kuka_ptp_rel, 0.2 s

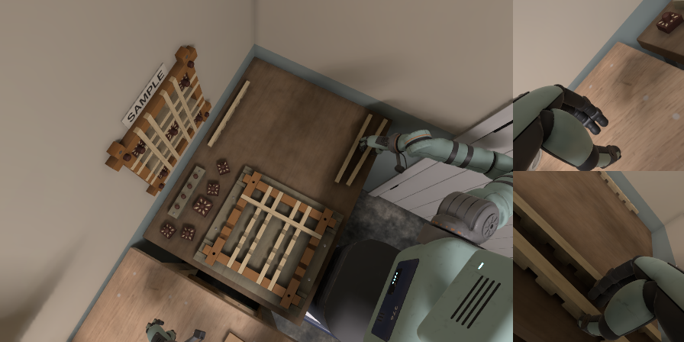R joints -46 52 25 134 63 -58 34, 244 -442 28, 0 0 -100, 100 -8 0, 20, tips 12 23 105, 18 55 105, 4 56 106. L joints 37 65 -25 100 75 -80 55, 546 358 110, 0 0 -100, -100 0 0, 25, tips 12 -20 104, 18 -58 105, 4 -58 105. Torso joints 269. Base. Camera 410 89 1091, 13 -25 -96, -88 -48 0

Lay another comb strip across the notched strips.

R: PTP_REL {A1 0.34, A2 -0.41, A3 -0.83, A4 -0.54, A5 -0.72, A6 0.48, A7 -0.49}
R: GRIP(9.5)
R: SET_thumb({thumb_x 0.5, thumb_y 4.1, thumb_z 0.0})
R: SET_index({index_x 0.0, index_y -3.6, index_z 0.2})
R: SET_middle({middle_x 0.0, middle_y -4.0, middle_z 0.0})
L: GRIP(25.0)
